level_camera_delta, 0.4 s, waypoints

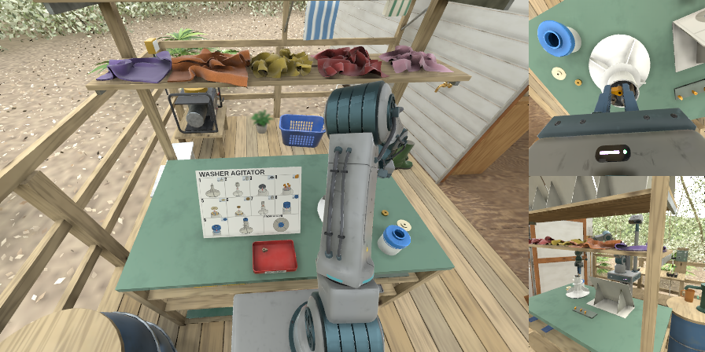R 382 582 523, -1 100 1, -98 -1 22, 21. Base. Camera 824, 0 71 70, 100 0 0

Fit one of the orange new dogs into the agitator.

R500502500500499500479 B500500500
